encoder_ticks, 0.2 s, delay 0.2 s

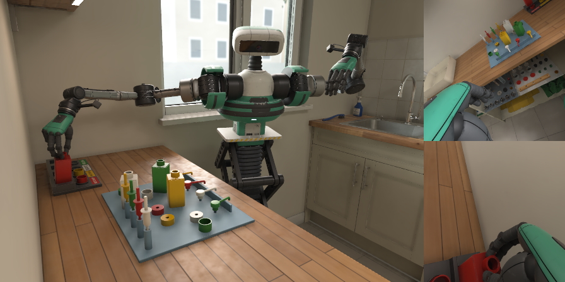R joints 116 114 -99 69 89 -62 -26, 250 -791 138, -3 -6 -100, 92 -39 0, 18, tips 15 30 124, 24 62 125, 6 63 125, -10 42 56, -22 42 51. L joints 114 91 -70 129 128 -84 -15, 298 236 337, 0 0 -100, -46 89 0, 96, tips 15 12 123, 21 -106 124, 4 -106 125, -13 -107 122, -28 -104 102. Torso joints 298. Base. Camera 1295 -510 438, -94 23 -26, 23 97 0
3368,3350,921,2834,3063,1348,1755,18,15,30,124,24,62,125,6,63,125,-10,42,56,-22,42,51,3344,3082,1249,3512,3499,1088,1877,96,15,12,123,21,-106,124,4,-106,125,-13,-107,122,-28,-104,102,298,0,0,2048

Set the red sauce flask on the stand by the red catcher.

3388,3328,907,2761,3116,1333,1708,3,18,57,114,21,48,120,6,50,119,-11,42,56,-21,41,52,3344,3083,1249,3512,3500,1088,1876,96,15,12,123,21,-106,124,4,-106,125,-13,-107,122,-28,-104,102,298,0,0,2048
